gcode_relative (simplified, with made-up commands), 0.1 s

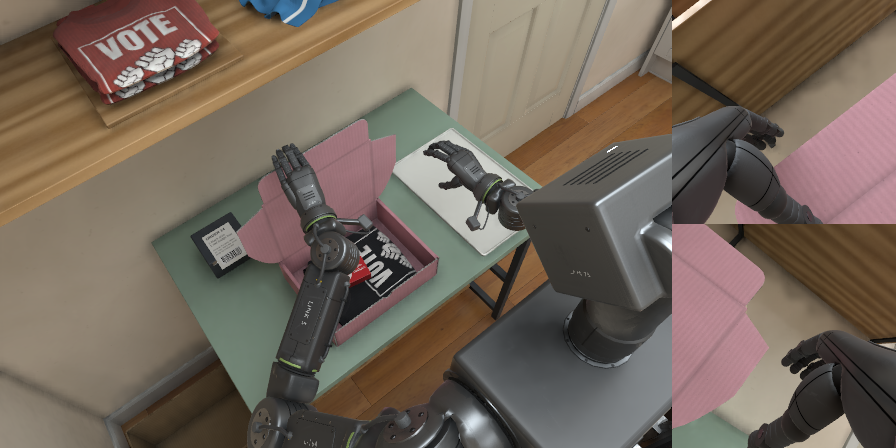R 524 -229 1030, 78 11 -62, 62 -2 78, 71, tips 13 -3 105, 17 81 106, 4 80 105, -11 81 103, -24 82 89. L 612 51 1159, 86 -18 -48, -47 9 -88, 81, tips 13 11 103, 18 -89 104, 3 -90 105, -11 -90 102, -24 -88 86. Base. Camera 25 291 1875, 51 -26 -82, -58 -81 -11

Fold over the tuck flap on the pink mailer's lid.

T2 G91 G1 X1.5 Y-4.4 Z-1.3
